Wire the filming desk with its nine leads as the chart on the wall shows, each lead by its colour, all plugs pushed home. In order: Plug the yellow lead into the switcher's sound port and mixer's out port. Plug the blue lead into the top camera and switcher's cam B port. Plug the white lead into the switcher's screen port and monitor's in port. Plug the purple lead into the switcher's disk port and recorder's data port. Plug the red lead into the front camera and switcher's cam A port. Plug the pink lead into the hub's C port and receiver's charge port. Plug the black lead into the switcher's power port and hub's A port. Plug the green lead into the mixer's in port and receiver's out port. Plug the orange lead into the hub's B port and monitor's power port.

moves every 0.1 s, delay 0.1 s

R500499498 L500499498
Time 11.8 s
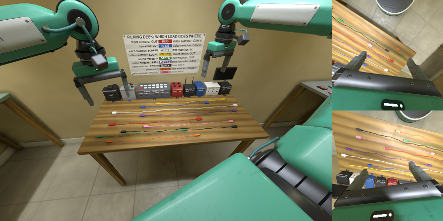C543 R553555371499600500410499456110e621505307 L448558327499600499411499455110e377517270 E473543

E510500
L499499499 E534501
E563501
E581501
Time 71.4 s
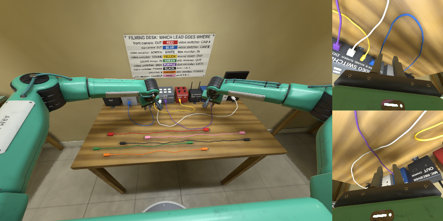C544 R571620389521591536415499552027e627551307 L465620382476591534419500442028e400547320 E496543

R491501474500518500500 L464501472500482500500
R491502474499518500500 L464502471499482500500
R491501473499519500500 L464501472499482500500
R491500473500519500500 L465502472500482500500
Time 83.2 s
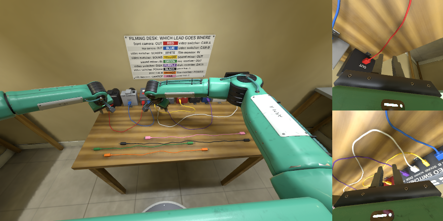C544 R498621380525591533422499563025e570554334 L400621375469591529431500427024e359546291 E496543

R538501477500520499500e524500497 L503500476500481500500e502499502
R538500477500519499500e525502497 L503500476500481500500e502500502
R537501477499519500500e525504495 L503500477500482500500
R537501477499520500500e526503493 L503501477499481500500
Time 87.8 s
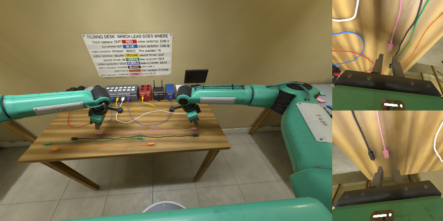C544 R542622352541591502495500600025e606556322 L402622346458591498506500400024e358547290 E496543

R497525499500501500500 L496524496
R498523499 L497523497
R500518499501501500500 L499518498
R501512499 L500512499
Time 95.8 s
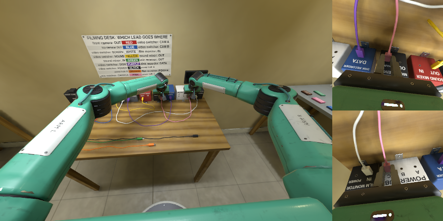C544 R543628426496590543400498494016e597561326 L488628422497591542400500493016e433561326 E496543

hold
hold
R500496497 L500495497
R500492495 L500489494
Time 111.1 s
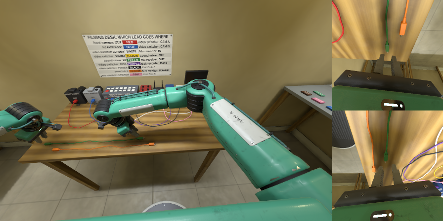C544 R459624336539591513467500594023e530557330 L338625327458591504490499401019e336555238 E496543

R506520500500506500500 L495514502501490500500
R505523501500505500500 L494519503500489500500
R503520500500503500500 L496520502500491500500
R502515498 L498517500500495500500
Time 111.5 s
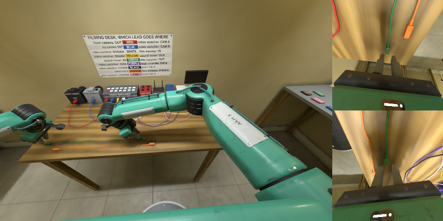C544 R461631337540591511473501596023e530562330 L336630328458591499501500400019e336555242 E496543

R501510498 L500512498
R501505499 L501505499
hold
hold
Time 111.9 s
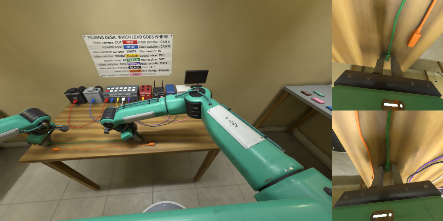C544 R461636336540591510474501597023e530565329 L335637328458591497506499400019e337556245 E496543

R501499499500500500477 L501499499500500500481
hold
hold
hold
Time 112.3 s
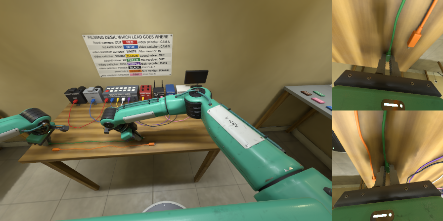C544 R461636336540591510474501597011e530565329 L335637328458591497506499400011e337556245 E496543

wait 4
R502499500 L502499499
hold
R502499499
hold
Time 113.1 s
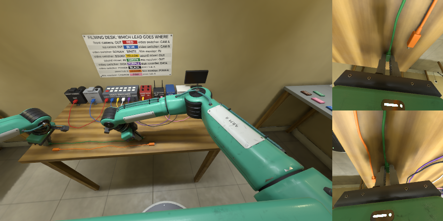C544 R461636337540591510474501597011e530565329 L335637328458591497506499400011e337556245 E496543

hold
R501492500500498500500e498493500 L501492500500502501500
R501484501500495500500 L502484500500505501500
R503474504500491500500 L506473503500509500500
R507465510500487500500 L513466507500512500500
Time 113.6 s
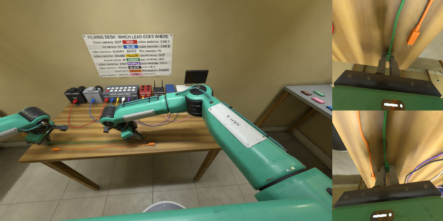C544 R461632337540591511471501596011e530562329 L335634328458591498502499400011e337555243 E496543

R514463522500484500500 L526468515500514500500e502491508
R520464533500482500500 L537473523500514500500e504488521
R524468539500481500500 L543476527500514500500e506488528
R524471540500481500500 L544478527500514500500
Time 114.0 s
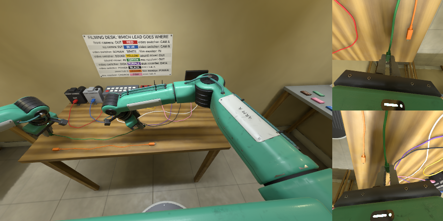C544 R466617347536591521449501586011e539552332 L346620335459591507482500402011e337552246 E496543

R523476539500481500500 L545478526500514500500
R523481538501482500500e527487502 L545479525500513500500
R523486538501481500500e528489501 L545482526500513500500
R523491538500480500500e527495501 L546484527500514500500
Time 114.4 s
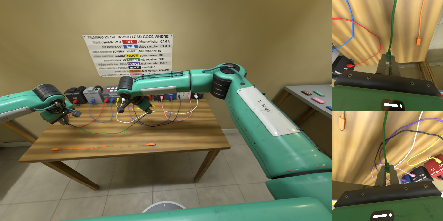C544 R476607364528591530426500568011e552544333 L365611347461591515462499408011e341547259 E496543

R523493539500481500500e527497500 L547487528500515500500
R523495539500481500500 L548490528501515500500
R522500537500480501500 L548494528501514499500
R522506535500481501500 L548495527500514499500e523492536
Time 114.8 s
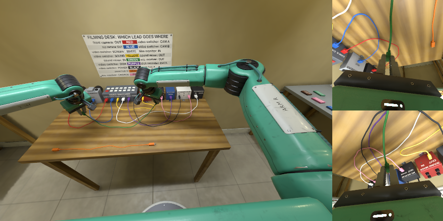C544 R486604381518591537410500543011e564542333 L385606359465591524442499418011e348542274 E496543

R522513536501481500500 L549495527500514500500e526493537
R522519536501481500500 L548495528501514500500e527494535
R520527532500481500500 L548496528500514500500
R517530528500483500500 L548496527500514500500
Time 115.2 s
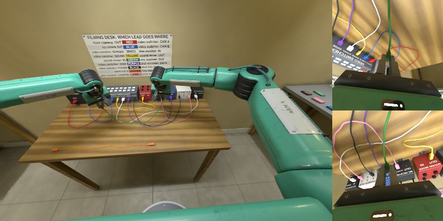C544 R495610397506591541401499515011e574547333 L406605372471591530427499432011e359539289 E496543

R513526520501488500500 L549497527501514500500
R507516511501492501500 L548497527501514499500
R503506503 L548501526500515499500
R502501499500499500500 L547506526500515500500
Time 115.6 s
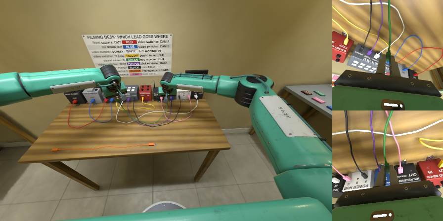C544 R500621407497591542400499495011e578555332 L427604384478591536414499449011e372538302 E496543

L546512526501513500500
R500499499 L544518524501512500500e537511525
L541523523501512500500
L539527522501511500500
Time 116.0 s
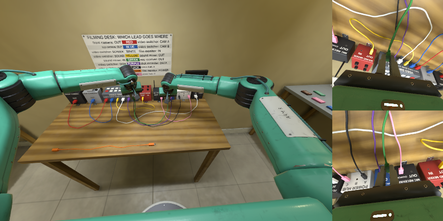C544 R501621407497591542400499494011e578555332 L447609396486591539405499468011e387542313 E496543

L538529522500511500500
L534528523500511500500
L521522522501509499500
L507516519501507499500
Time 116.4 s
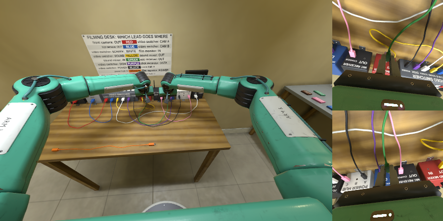C544 R501621407497591542400499494011e578555332 L463622406492591540401499485011e402550321 E496543

L499510513501505500500
L498505508501503500500
hold
hold
